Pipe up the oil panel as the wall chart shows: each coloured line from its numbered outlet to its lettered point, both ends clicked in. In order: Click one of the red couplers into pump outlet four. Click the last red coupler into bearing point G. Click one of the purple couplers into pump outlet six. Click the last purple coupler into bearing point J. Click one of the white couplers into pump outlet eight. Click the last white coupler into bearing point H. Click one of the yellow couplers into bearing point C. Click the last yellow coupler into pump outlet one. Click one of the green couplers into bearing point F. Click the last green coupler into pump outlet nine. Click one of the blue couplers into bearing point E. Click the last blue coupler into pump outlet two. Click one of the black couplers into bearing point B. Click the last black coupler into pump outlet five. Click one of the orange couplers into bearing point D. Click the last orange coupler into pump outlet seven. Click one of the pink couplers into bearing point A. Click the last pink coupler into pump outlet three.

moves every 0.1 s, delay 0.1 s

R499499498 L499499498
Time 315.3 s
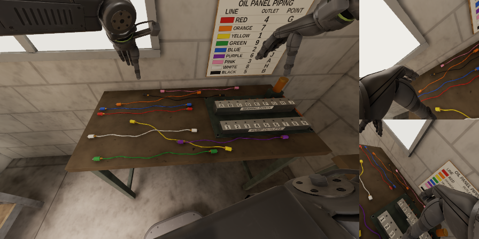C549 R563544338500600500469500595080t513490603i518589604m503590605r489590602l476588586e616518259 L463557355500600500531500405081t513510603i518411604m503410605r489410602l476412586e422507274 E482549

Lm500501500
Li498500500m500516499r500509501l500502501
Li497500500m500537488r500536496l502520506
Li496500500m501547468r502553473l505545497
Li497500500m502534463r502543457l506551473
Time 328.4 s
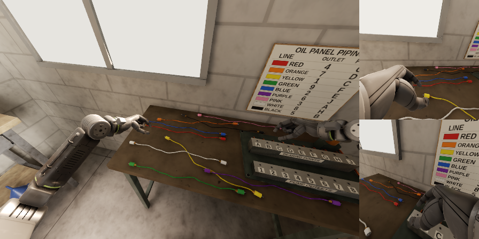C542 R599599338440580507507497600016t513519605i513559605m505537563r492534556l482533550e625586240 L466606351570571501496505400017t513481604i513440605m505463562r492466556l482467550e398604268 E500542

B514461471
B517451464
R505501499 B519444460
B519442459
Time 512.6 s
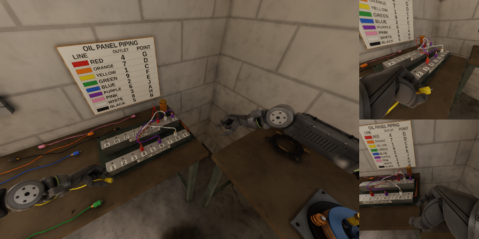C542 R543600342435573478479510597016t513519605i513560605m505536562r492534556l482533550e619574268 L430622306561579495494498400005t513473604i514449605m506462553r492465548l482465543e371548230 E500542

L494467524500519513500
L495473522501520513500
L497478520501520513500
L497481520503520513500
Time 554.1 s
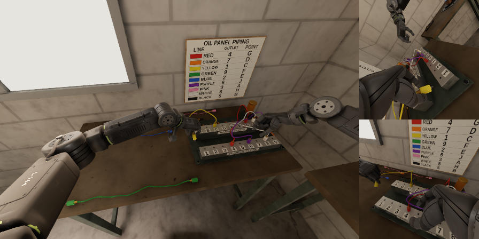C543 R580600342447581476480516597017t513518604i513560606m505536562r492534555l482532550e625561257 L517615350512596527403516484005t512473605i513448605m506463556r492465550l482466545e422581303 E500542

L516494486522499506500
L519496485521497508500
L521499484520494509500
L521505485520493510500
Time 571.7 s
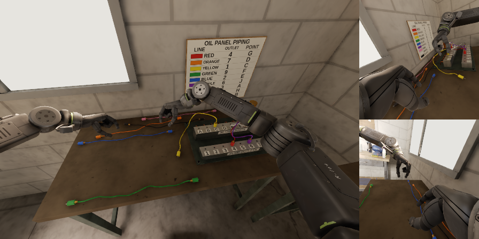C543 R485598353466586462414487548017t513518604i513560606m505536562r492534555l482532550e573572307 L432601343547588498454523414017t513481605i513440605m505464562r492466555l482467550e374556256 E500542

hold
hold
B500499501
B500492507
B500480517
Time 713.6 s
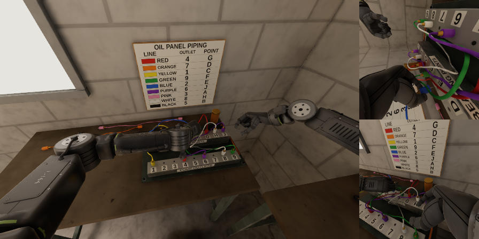C543 R562600344439575476476511596016t512519604i513560605m506537562r492534555l482533550e623565262 L511617359475566571406503465005t513473604i513448605m505463556r492465550l482466546e427583304 E500542

L498499499
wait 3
L499502501501500501500
L499505503501500502500
L499507504502500503500
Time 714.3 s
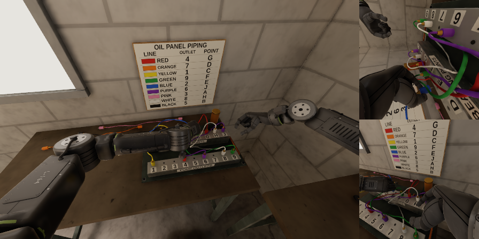C543 R562600344439575476476511596016t512519604i513560605m506537562r492534555l482533550e623565262 L511618359475566571406503465005t513473604i513448605m505463556r492465550l482466546e427583304 E500542

L499507504502500504500
L499507503
L499507502
L499506501
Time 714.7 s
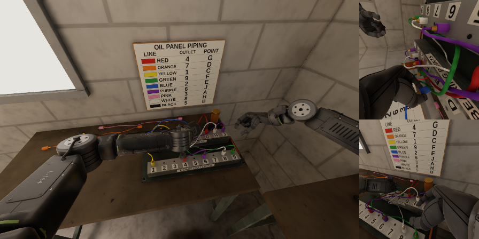C543 R562600344439575476476511596016t512519604i513560605m506537562r492534555l482533550e623565262 L511620361473563572406500465005t513473604i513448605m505463556r492465550l482466546e428584304 E500542

L499504500499500500500
L499501500494500497500
L499499500488500495500t500494499i500506499
L498498500483500493500t501493498i501507498m500500499r500500499l501500499
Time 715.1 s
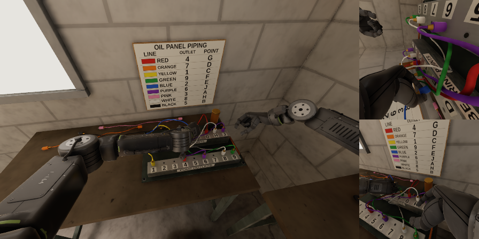C542 R562600344439575476476511596016t512519604i513560605m506537562r492534555l482533550e623565263 L511621361474566570406500465005t512473604i513448605m505463556r492465550l482466546e428584304 E500542

L499498500481500493500t501494498i501506498
L499498499480500493500t501495499
L499498499480500493500i501506499
L499498500480500492500t501493498i501507498e500488504
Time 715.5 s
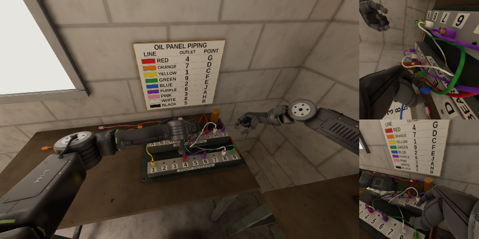C542 R562600344439575476476511596016t512519604i513560605m506537562r492534555l482533550e623565262 L511621361478580557406500465005t512472604i513448605m505463555r492465549l482466545e428581305 E500542

L499498500480500492500t502494499i501505499
L498498501480500492500i501506498m500500501
L498498501482500493500
L499499501487500495500
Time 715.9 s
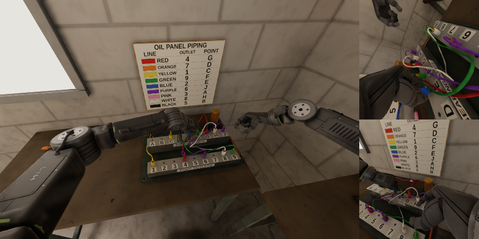C543 R562600344439575476476511596016t512519604i513560605m506537562r492534555l482533550e623565262 L511621361487593534406500465005t512473605i513448605m506463556r492465549l482466545e428577306 E500542

L499499499493500497500t501494498
Li501505499
Lt501493498i501506499
Lt501494499i501505499
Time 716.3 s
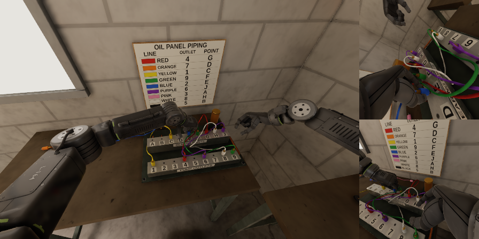C543 R562600344439575476476511596016t512519604i513560605m506537562r492534555l482533550e623565262 L511621360490596526406500465005t512473604i513448605m506463556r492465549l482466545e428577306 E500542

hold
hold
Lt501493498i500506498l500500501
hold
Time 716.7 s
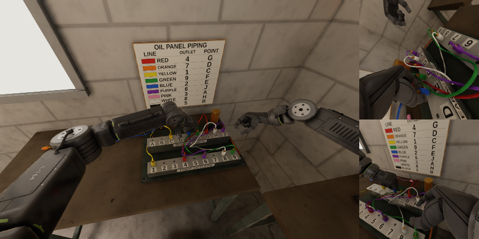C543 R562600344439575476476511596016t512519604i513560605m506537562r492534555l482533550e623565262 L511621360490596526406500465005t512473605i513448605m506463556r492465549l482466545e428577306 E500542

hold
L500500499t502490497i502510497
L500500498500500501500t502487496i502513496m500500498r500500499l500499499
L500501498r500499498l500499498
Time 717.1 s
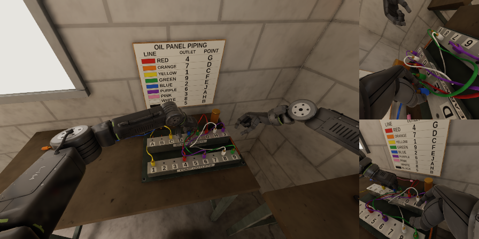C543 R562600344439575476476511596016t512519604i513560605m506537562r492534555l482533550e623565262 L511621360490596526406500465004t512472604i513448605m506463556r492465549l482466545e428577306 E500542

L500502498t502486495i502514495
L499504498t503483494i503516494m500499498
L498506498t503480493i503519493
L497508498t504478491i504521491l500500499
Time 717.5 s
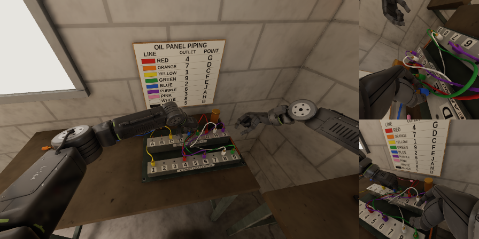C542 R562600344439575476476511596016t512519604i513560605m506537562r492534555l482533550e623565262 L511622360489596526406499465004t511472604i513449605m506463554r492464548l482465544e429577306 E500542

L496509498t505476490i505523490
Lt505474488i505526487
hold
Lr500500499
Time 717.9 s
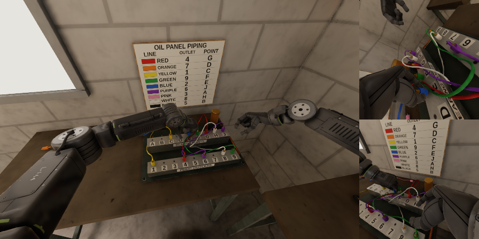C542 R562600344439575476476511596016t512519604i513560605m506537562r492534555l482533550e623565263 L511623360490596526406500465003t510471604i513449605m506462553r492464547l482465543e428578306 E500542

hold
hold
hold
L496507499t507471486i505530485
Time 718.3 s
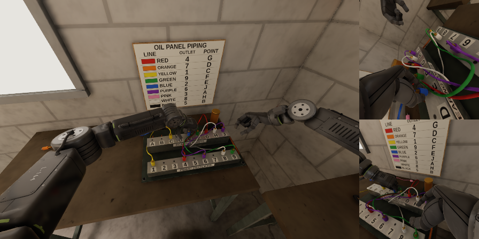C542 R562600344439575476476511596016t512519604i513560605m506537562r492534555l482533550e623565263 L511623360490596526406500465003t509470604i514449605m506462553r492464547l482465543e428578306 E500542

L495509499t508468483i506532482
L495511498i506533481
L494512498t508468483
L494512499
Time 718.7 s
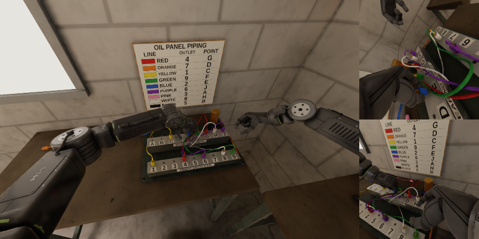C542 R562600344439575476476511596016t512519604i513560605m506537562r492534555l482533550e623565263 L511623360490596526406500465002t508470603i513449605m506462552r492464547l482465543e427579306 E500542

hold
hold
hold
hold
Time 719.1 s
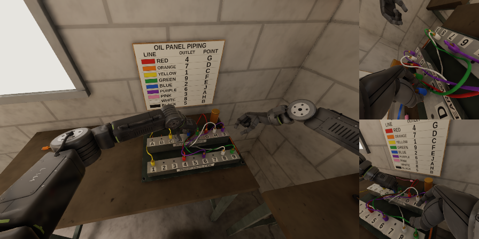C542 R561600345439575476476511596016t512519604i513560605m506537562r492534555l482533550e622565264 L510624360491596526406500465001t506469603i514449605m506462552r492464546l482465542e427579306 E500542

hold
L494511501t511467482i506535479
L494512501i507535478
L494513501t512467481
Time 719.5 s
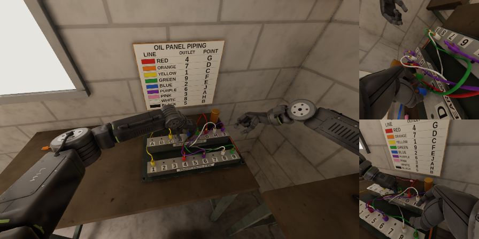C542 R561600345439575476476511596016t512519604i513560605m506537562r492534555l482533550e622565264 L510624360491596526406500465001t505469603i514449605m506462552r492464546l482465542e427579306 E500542

Lt512467481i507536478
L493512502
L493512502
hold
